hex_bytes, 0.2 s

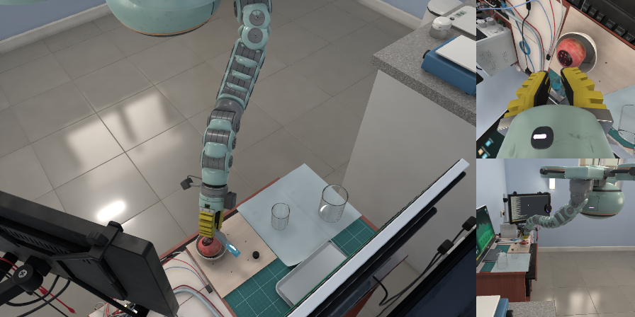R -102 840 452, -12 80 -59, 32 60 74, 16. Camera 1711, -3 77 63, 100 4 0

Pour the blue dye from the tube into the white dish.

80D8438487D1809A38DC2
